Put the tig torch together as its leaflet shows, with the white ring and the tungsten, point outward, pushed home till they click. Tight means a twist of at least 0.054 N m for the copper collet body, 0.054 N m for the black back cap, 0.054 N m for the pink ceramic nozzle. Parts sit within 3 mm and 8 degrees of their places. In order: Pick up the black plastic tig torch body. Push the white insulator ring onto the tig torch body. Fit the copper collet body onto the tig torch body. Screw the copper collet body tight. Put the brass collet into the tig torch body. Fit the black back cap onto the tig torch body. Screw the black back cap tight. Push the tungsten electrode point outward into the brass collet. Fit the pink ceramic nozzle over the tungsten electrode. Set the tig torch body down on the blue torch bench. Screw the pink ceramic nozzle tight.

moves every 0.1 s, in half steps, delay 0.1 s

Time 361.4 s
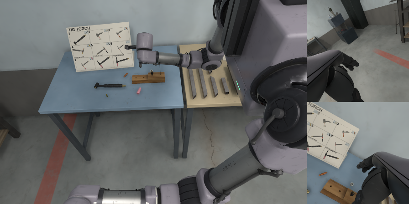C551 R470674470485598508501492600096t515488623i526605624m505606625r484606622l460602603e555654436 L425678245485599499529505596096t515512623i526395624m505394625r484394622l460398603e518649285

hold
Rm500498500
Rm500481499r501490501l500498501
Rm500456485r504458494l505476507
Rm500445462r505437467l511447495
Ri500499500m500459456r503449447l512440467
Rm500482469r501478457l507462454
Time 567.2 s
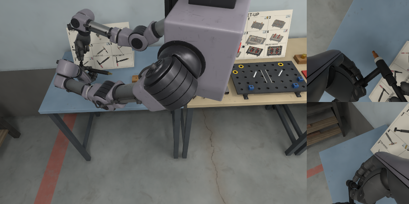C551 R386671472503579439432546557015t515532624i522562625m505562625r489540566l473538559e475632451 L397685461531530590515405526014t516469624i522439626m505440625r488441622l470445609e449639371

R498498492533400534500 Lr499503499
R500498493531402533500 Lr499503499
R500496493528404533500 Lr499503499
R503496492528402533500 Lr499503499
R506498494530402534500 Lt504463483r499503499
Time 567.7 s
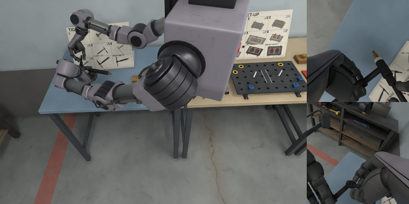C551 R386671471515596478402511481015t515532624i522562625m505562625r489540566l473538559e474629453 L397685461531530590515405526014t516469624i522439626m505440625r488441622l470445609e449639371

R508502496528400533500 Lr499503499
R507502497527402532500 Lr499503499
R506500499526400534500 Lr499503499
R507502500527400532500 Lt505463482r499503499
R506500502526404529500 Lr499503499
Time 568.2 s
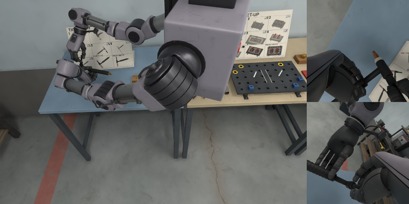C551 R387671471487599508457502410015t515532624i522562625m505562625r489540566l473538559e472625456 L397685461531530590515405526015t515469624i522440625m505440625r488440622l470445609e449639371

R506500502523410527500 Lr499503499
R505500503519420522500 Lr499503499
R503502502515438517500 Lr499503499
R502500501509460511500 Lr499503499
R500502500505484503500 Lr499503499
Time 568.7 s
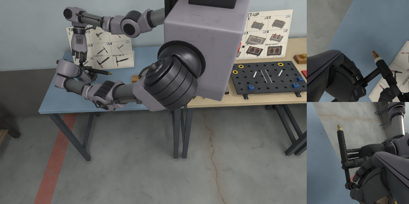C551 R387671471457590505531520407015t515532624i522562625m505562625r489540566l473538559e468616456 L397685461531530590515405526015t515469624i522440625m505440625r488440622l470445609e449639371

Lr499503499
Lr499503499
Lr499503499
Rt500503500i500497500m500496500 Lr499503499
Rt500505500i500495500m500495500 Lr499503499
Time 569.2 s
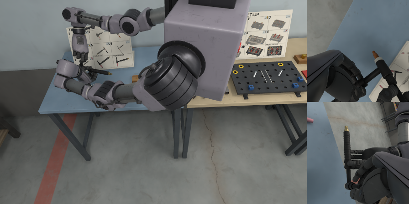C551 R387671471456590504537523410015t515532624i522562625m505562625r489540566l473538559e468614456 L397685461531530590515405526015t515469624i522440625m505440625r488440622l470445609e449639371

R502498501497502501500m500495500 Lr499503499
R500498500497506498500t500504500i500495500m500495500 Lr499503499
R499500502496512495500t500505500i500495500m500495500 Lr499503499
R497498501494520494500t501500500i500495500m500495500 Lr499503499
R498500499489534491500t501503499i500498499m500498499 Lr499503499
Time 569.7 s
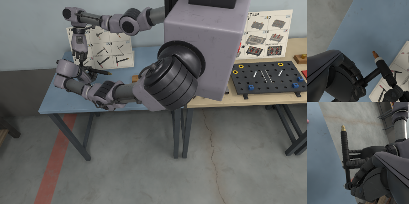C551 R387671471458591505531519407004t515537625i521556626m505555626r489540566l473538559e468614457 L397685461531530590515405526015t515469624i522440625m505440625r488440622l470445609e449639371

R498500499486550486500t501509497i500497498m500496497r500500499l500500499 Lr499503499
R496498499479564481500t501515495i500495498m500495497r500500497l500500497 Lr499503499
R494498498475580476500t502516495i499494498m500494497 Lr499503499
R494498501473588472500t502514495i499493498m500494497r500500497 Lr499503499
R494500501470592473500i499492497m500493497r500500497l500500498 Lr499503499
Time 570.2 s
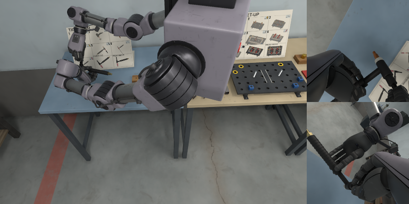C551 R387671471479598506475501403001t514539624i521555625m505554625r489540563l473538557e471621458 L397685461531530590515405526015t515469624i522440626m505440625r488440622l470445609e449639371

R493500503470594473500l500500498 Lr499503499
R495500504471592471500r500500497l500500498 Lr499503499
R495500504473588472500m500494497l500501498 Lr499503499
R495500504473586475500r500501497l500501498 Lr499503499
R498500503478572478500 Lr499502500
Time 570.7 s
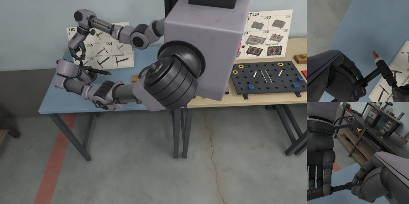C551 R387671471503599485409496458000t514539624i521555625m505553625r489540559l473538554e477632455 L397685461531530590515405526015t516469624i522439626m505440625r488441621l470445609e449639371

R498500503482556483500r500501498l500501498 Lr499502500
R498498503489536488500 Lr499502500
R499498502496514495500 Lr499503499
Rr500501499l500501499 Lr499503499
Lr499503499
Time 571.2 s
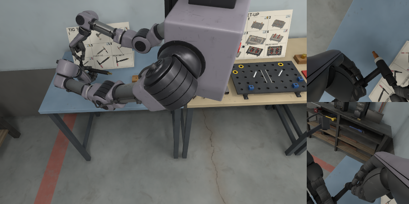C551 R387671471506596472400504494000t514539624i521555625m505553625r488542557l472539551e479636452 L397685461531530590515405526015t516469624i522440626m505440625r488441622l470445609e449638371

Lr499503499
R500498500499504497500 Lr499503499
R499500502498512496500 Lr499503499
R499500502494518494500 Lr499503499
R499500502491524492500 Lr499503499
R499498502489530491500 Lr499502499
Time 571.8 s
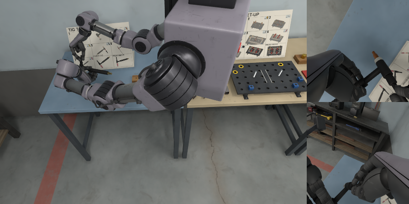C551 R387671471506595469400506501000t514539624i521555625m505553625r488543556l472540551e479637452 L397685461531530590515405526015t516469624i522440626m505440625r488441622l470445609e449638371

R501498503491532489500 Lr499502499
R501500503491532489500 Lr499502500
R499500502491532489500 Lr499502500
R501500503491532489500 Lr499502500
R501500503491534489500 Lr499503499
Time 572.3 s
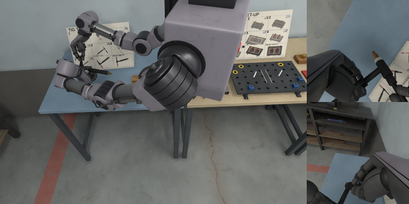C551 R386671471504591459406517530000t514539624i521555625m505553625r488543556l472540551e479638449 L397685461531530590515405526015t516469624i522440625m505440625r488441622l470445609e449638371

R501500503489534491500 Lr499503499
R501500503489532491500 Lr499503499
R501500503491532489500 Lr499503499
R501498503489532488500 Lr499503499
R501498503489532488500 Lr499503499
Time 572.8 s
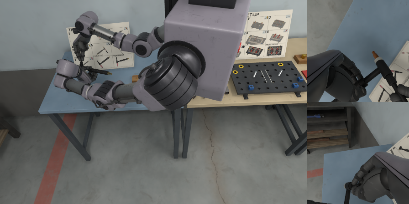C551 R387671472497586450422529555000t514539624i521555625m505553625r488543556l472540551e479638447 L398685461531530590515405527015t516469624i522440625m505440625r488441622l470445609e449638371

R501500503491532489500 Lr499503499
R502500501489532491500 Lr499502499
R502500501489534491500 Lr499502500
R502500501491532489500 Lr499502500
R502500501489532488500 Lr499502500
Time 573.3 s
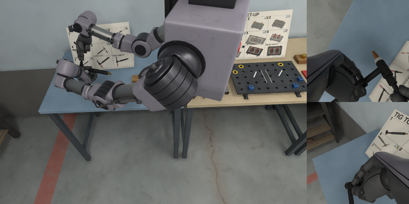C551 R387671472488582443446543573000t514539624i521554625m505554625r488543556l472540551e478637446 L397685461531530590515405527015t516469624i522440625m505440625r488441621l470445609e449638371

R502500501488534490500 Lr499503499
R502500501489532491500 Lr499504499
R500500500491532489500 Lr499503499
R500500500489532488500 Lr499503499
R502500501488532490500 Lr499503499
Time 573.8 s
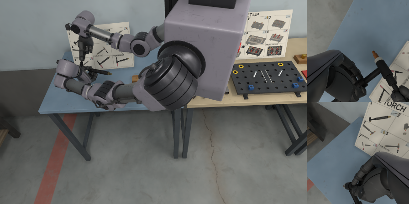C551 R387671472477577441476554580000t513539624i521554625m505554625r488543556l472540551e477635445 L398685461531530590515405527015t516469624i522440625m505440625r488441622l470445609e449639371

R503500502488534490500
R503500499489532491500
R503500499491532489500
R502500501489532488500 L500500500503500499500
R502500501488534490500 Lt504463482r499503499
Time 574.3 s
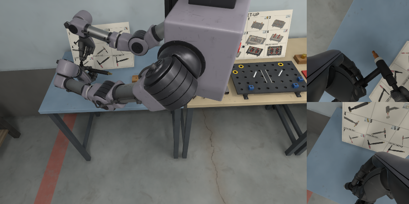C551 R387671472466574442507563577000t512539624i521554625m505554625r488543556l472540551e475633445 L398685460531530590515405527015t516469624i522440625m505440625r488441622l470445609e449639371

R503500499489532491500 Lr499503499
R501500498488532490500 Lr499503499
R501500498491526492500 Lr499503499
R499498502505488503500 Lr499503499
R500500500 Lr499503499
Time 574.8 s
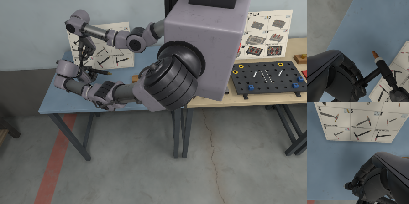C551 R387671472456572447534568565000t511539624i521554625m505555625r488543556l472540551e473630446 L397685461531529590515405526015t515469624i522440625m505440625r488441622l470445609e449639371

Lr499503499
Lr499503499
Lr499503499
Rt505520492i499491496m500490495 Lr499503499
R498500499497502501500t506526488i499488494m500487493 Lr499503499
R498500499496506499500i499487494 Lr499503499
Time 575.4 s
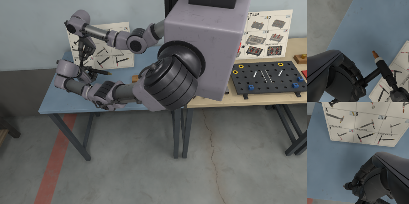C551 R387671472459573445526567570000t512539624i521554625m505554625r488543556l472540551e474631445 L398685461531529590515405526015t515469624i522440625m505440625r488441622l470445609e449639371

R500500500495510497500t507526488 Lr499503499
R500500500494516494500 Lr499503499
R500500500492520494500 Lr499503499
R501500498492520494500 Lr499502499
R501500498492520494500 Lr499502500
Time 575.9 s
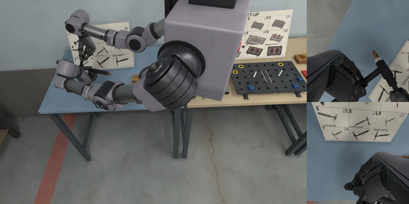C551 R387671472456572447536568564000t510540623i521554625m505555625r488543556l472540551e473630446 L397685460531530590515405526014t515469624i522440625m505440625r488441621l470445609e449639371

R499500497493518496500 Lr499502500
R499500502503492502500 L500500500r499502500
Lr499503499
Lr499504499
Lt505462482r499504499
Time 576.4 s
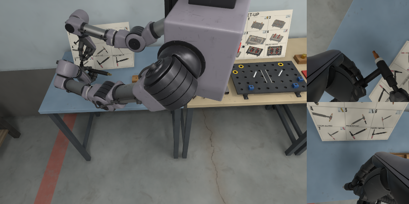C551 R387671472455573448539568562000t510541623i521554625m505555625r488543556l472540551e473629446 L397685460531530590515405526014t515469624i522440625m505440625r488440622l470445609e449639371

Lr499503499
Rt505513496i499493498m500493497 Lr499503499
R498498499498498503500t499500500i500499500m500499500 Lr499503499
Rt500499500i500501500m500501500 Lr499503499
R500500500499496502500 Lr499503499
Rt501500499i500501499m500501499 Lr499503499
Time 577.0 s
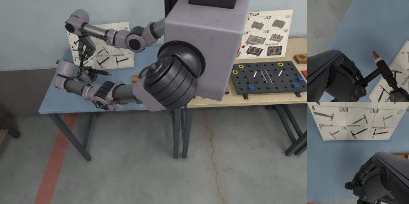C551 R387671472455572447538569562002t510539624i521555625m505556625r488543556l472540551e473629446 L398685460531529590515405526014t515469624i522440625m505440625r488441622l470445609e449639371

R499500502502496501500t500499500i500501500m500502500 Lr499503499
R499498502t500495500i500505500m500506500 Lr499503499
R502494501t502491501i501510500m500510500r500498505l500499504 Lr499503499
R504486505t504492501i501510500m500510500r500499505l501497505 Lr499503499
R507480507i500505500m500504500r500500506l501498506 Lr499503499
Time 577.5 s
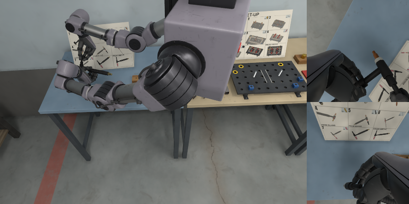C551 R387670472456572447535569563012t510534623i522561625m505562625r488542557l472540552e473630446 L398685460531529590515405526015t515469624i522440625m505440625r488440622l470445609e449639371

R509468511t503498500r500499506l500499504 Lr499503499
R513456513i500499500m500498500l500500503 Lr499503499
R513454513t501499500i500499500r500499503l500500502 Lr499503499
R512458510 Lr499503499
R509470508l500500501 Lr499503499
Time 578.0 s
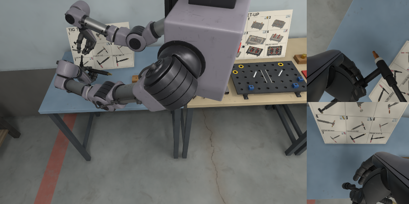C551 R390661475456572447535569563021t515530624i522565625m505565625r489540565l473538559e473629448 L397685460531529590515405526015t515469624i522440625m505440625r488440622l470445609e449639371

R504486505 Lr499503499
Lm500512495r499503499
Lr499503499
Lr499503499
Lr499503499 B499501497
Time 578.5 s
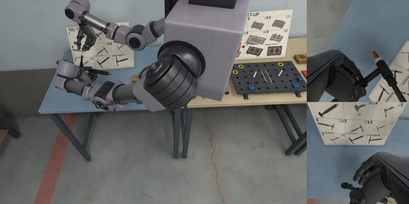C551 R391657476456572447535569563021t515529624i522565625m505565625r489540566l473538559e473629448 L398685460531529590515405526015t515469624i522440625m505440625r488440622l470445609e449639371

Lr499503499 B497503489
Lr499503499 B494507477
Lr499504499 B491510465
Lr499504499 B489513453
Lr499504499 B487517443
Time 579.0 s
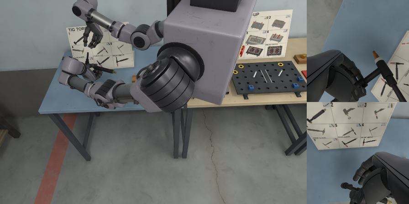C551 R401657484451572450541569560021t515529624i522565625m505565625r489540566l473538559e479629449 L406685467539529587517405524015t515469624i522440625m505440625r488440622l470445609e450639373

Lr499504499 B485519437
Lr499504499 B483521431
Li498523490r499504499 B482522426
L500498500r499504499 B482523424
L498498499499500502500r499505498 B483523424
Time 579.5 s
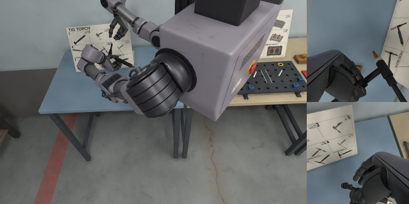C551 R436657501440572465555569548021t515529624i522565625m505565625r489540566l473538559e501629447 L436685483560529575523405519015t515469624i522440625m505440625r488440622l470445609e454639381

Lr499505498 B483522428
Lr499505498 B484520431
L500500500r499504499 B485518438
Lr499504499 B487516446
B490513457
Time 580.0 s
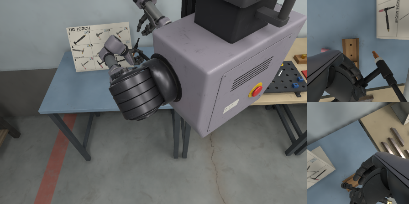C551 R474657508433572481565569532021t515529624i522565625m505565625r489540566l473538559e523629439 L470685491577530556528405513015t515469624i522440625m505440625r488441622l470445609e461639388

Lr499505498 B492509467
B495506479
B498503491
Lr499504499
Lr499504499
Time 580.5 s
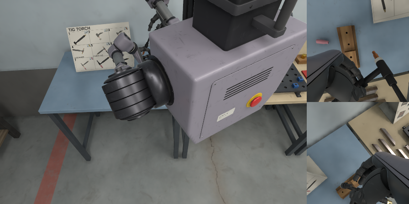C551 R487657508432572487568569526021t515529624i522565625m505565625r489540566l473538559e531629434 L481685492582530549529405510015t515469624i522440625m505440625r488441622l470445609e464639391

Lr499504499
Lr499505498
hold
hold
Rt500499501i500501501 Lr499504498
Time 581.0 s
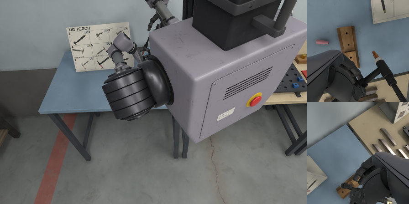C551 R486657508432572487568569526021t515529624i522565625m505565625r489540566l473538559e531629435 L481685492582530549529405510015t515469624i522440625m505440625r488441622l470445609e463639391

Rt500491502i501510503m500492495 Lr499504499
Rt500477503i502524503m500482479 Lr499504499
Rt500466500i503533500m500480463 Lr499504499
Rt501468496i503528496m500488459 Lr499505498
Rm500499474
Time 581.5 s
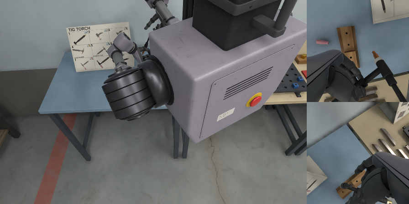C551 R486657508432572487568569526052t515502626i525594627m505544595r489540566l473538559e531629435 L481685492582530549529405510015t515469624i522440625m505440625r488441622l470445609e463639391

Rm500500487
Lr499504499
Ri500501500 Lr499504499
Lr499504498
Lr499505498
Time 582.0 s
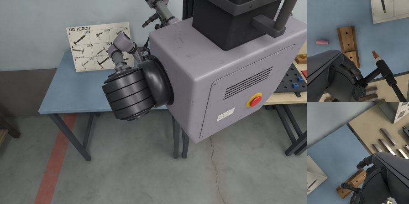C551 R486657508432572487568569526072t516488623i526605624m505543575r489540566l473538559e531629435 L481685492582530549529405510015t515469624i522440625m505440625r488441622l470445609e463639391

hold
Lr499504499
Lr499504499
Lr499504499
Lr499505498
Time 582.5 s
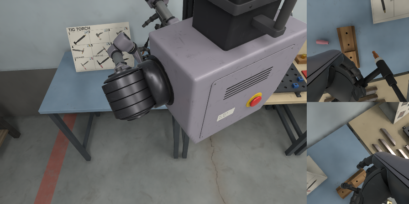C551 R486657508432572487568569526072t516488623i526605624m505543575r489540566l473538559e531629435 L481685492582530549529405510015t515469624i522440625m505440625r488441622l470445609e463639391

hold
hold
Lr499504499
Lr499504499
Lr499504499
Lr499505498
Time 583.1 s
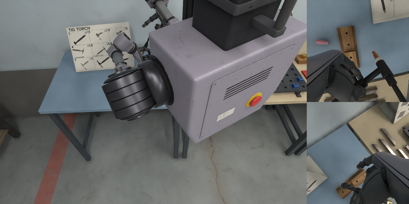C551 R486657508432572487568569526072t516488623i526605624m505543575r489540566l473538559e531629435 L481685492582530549529405510015t515469624i522440625m505440625r488441622l470445609e463639391

hold
hold
hold
Lr499504498
Lr499504498
Lr499504499
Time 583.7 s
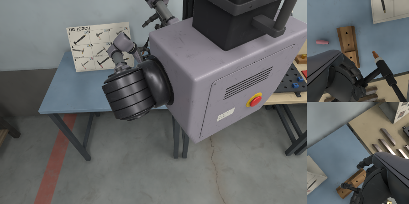C551 R486657508432572487568569526072t516488623i526605624m505543575r489540566l473538559e531629435 L481685492582530549529405510015t515469624i522440625m505440625r488441622l470445609e463639391

Lt506462482r499504499
Lr499504499
R502500504502496501500t499509502i499493501 L501494503502498497500r499505498
R509500511506484502500t500513502i499490501 L503482509507490486500r499504498
R519502518509470501500t500515501i499488501 L503470517513482473500t504463482r499504499
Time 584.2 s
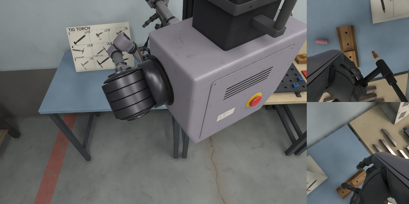C551 R487657509432572486567569529065t515492624i525601625m505543575r489540566l473538559e531629435 L481684493582527551526404509015t516469624i522439626m505440625r488441622l470445609e463639390

R528502523512458503500t500513495i499489498 L498458521518476462500r499503499
R533500529517450504500t500511490i499489493 L488448521518472454500
R543502533521444502500t500510486i499490489 L475440520520466448500r499504499
R548502536523440501500t500509488i499491486 L458436516521462442500r499504499
R551500536528436502500t500510493i499491491 L444440509520460437500r499504499
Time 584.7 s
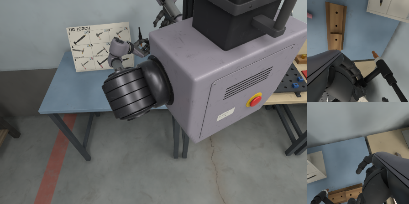C551 R497658516441574468544563564034t516513613i524581617m505543575r489540566l473538559e539630440 L477668499567486573485401495015t516469624i522439626m505440625r488441622l470445609e464645385

R550500533531434501500t500510497i499491495 L430446501517458434500r499505498
R543500529532436499500t500510499i499490499 L418456494514460435500
R537500524535438501500t500511500i499489500 L407466484514460435500
R528500519538438501500i499490500 L398478476512460434500r499504499
R523500513539440499500i500495500 L394490468511462433500
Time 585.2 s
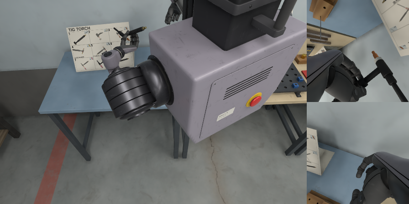C551 R509658524464585462494538592011t515528608i523565610m505543575r489540566l473538559e550632444 L453655498514448585438429467014t516469624i522439626m505440625r488441622l470445609e464652377

R512498510542440501500t500494500i500499499m500500499 L389504461508462433500
R506498506544442503500t500498498i499494497m500500498r500500499l500500499 L392514457505462434500r499505498
R501498503544446503500t500496500i500499500m500500499r500500501l500499500 L398526452504462436500
R496496499546448504500t500503500l500500501 L402532449504462440500
R489492495548448503500i500502502m500500501r500500501l500500501 L405540444501460441500r499504498
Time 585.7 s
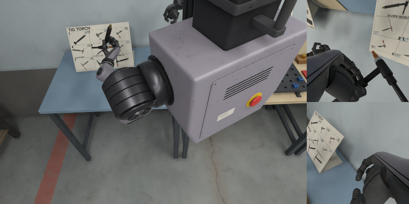C551 R512658526479596485444500583009t516527608i522559608m505543573r489540566l473537559e557638442 L421658487453455576424476439014t516469624i522440626m505440625r488441622l470445609e466659368

R483490489551450503500t501507498i500495498m500500499r500500498l500501499 L411544439495458442500r499504499
R479488484554452505500t500501500i500501500m500500501r500500499l500500499 L421544434489456445500
R478492478554454505500t500501501i500501501 L434536433483454450500r499504499
R476496475554458505500i500503501m500500501r500500501l500500501 L454522429477456459500r499505498
R471502471554460505500 L471510424475460462500
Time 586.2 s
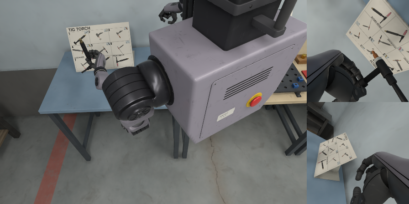C551 R507655524475594524414467539006t516531608i522561610m505543574r489540565l473538559e563647435 L398671468414497550450502414014t516469624i522440626m505440625r488441622l470445609e471664359

R469510463553462506500 L496524418479470452500
R469516456557462509500 L525544418487482436500m500511495r499504499
R469530449558468510500 L557562439500498431500
R468542443556474513500 L581566467512510431500
R474554437551480514500 L593556490521518435500r499505498
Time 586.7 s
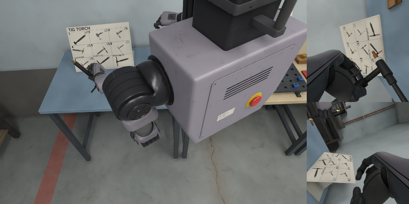C551 R497659513455569558412454487006t516532609i522561609m505543574r489540566l473538560e568659421 L404685449421549536466513407015t516469624i522440626m505440625r488441622l470445609e481668348

R480568432546488514500 L602542502529522435500
R489580430540498512500 L605522504532524437500
R497588428536506511500 L608504504535524439500
R508584433529512507500 L602486502535522444500
R515578441522516503500 L594474500534520448500
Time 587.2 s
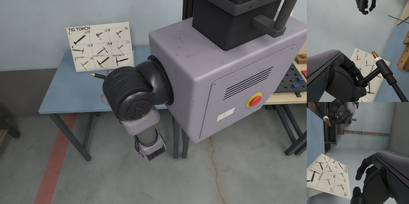C551 R494678495448537577418454466006t516532609i522561609m505543574r489540566l473538560e574669397 L435694450468569565470557424015t516469624i522440626m505440625r488442622l470445609e486671336

R518564452517516499500 L577468496531516456500
R519552460513514499500 L559466494526512464500
R517540471509512497500 L542470494519510472500
R513528480505510496500 L528476497513508480500
R505514489 L513486499
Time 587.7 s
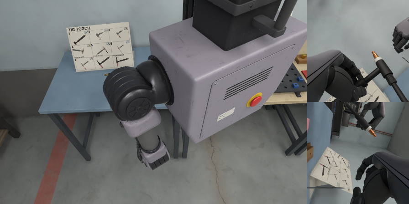C551 R499693484460526588413460472006t516532609i522561609m505543574r489540566l473538560e578671380 L453685449499558582486581443015t516469624i522440626m505440625r488442622l470445609e489671327

L504496501504502498500
hold
hold
R500500500 L498500499
R500510500e502512501 L500510500e500512500
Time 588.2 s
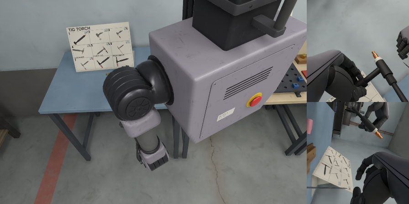C551 R499694483461526588412460473006t516532609i522561609m505543574r489540566l473538560e578672378 L455684449502556583487583445015t516469624i522440626m505440625r488442622l470445609e488671326

R500528500e502528501 L500526500e502528501
R500542500e502540501 L500540500e500540500
R500550500e502542504 L500548500e498542499
R500548500e502542504 L500548500e498542499
R500542500e502540501 L500544500e498540499
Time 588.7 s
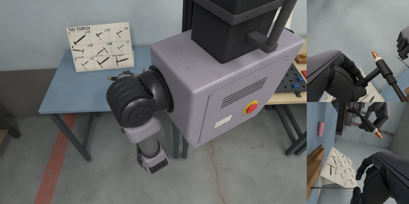C551 R499704483461526588412460473006t516532609i522561609m505543574r489540566l473538560e579679379 L455694449502556583487583445015t516469624i522440626m505440625r488442622l470445609e488679326

R500540500e502540501 L498540499e500540500
R499530502e499540497 L498528499t503462482r499504498e504540501
Re498528496 Le506526502
R500502500
Lr499504498
